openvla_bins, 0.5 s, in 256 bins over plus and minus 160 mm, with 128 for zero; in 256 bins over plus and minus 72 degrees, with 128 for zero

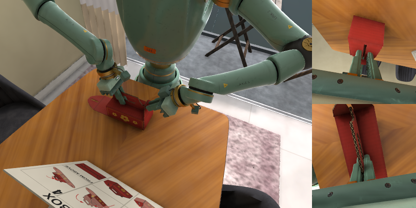R -126 -14 738, 26 71 65, -39 69 -60, 4. L -17 6 692, -69 22 69, -38 69 -61, 13. Camera 1386, 6 -64 -77

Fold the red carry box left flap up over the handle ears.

128 128 128 128 128 128 0 116 129 136 128 128 128 30
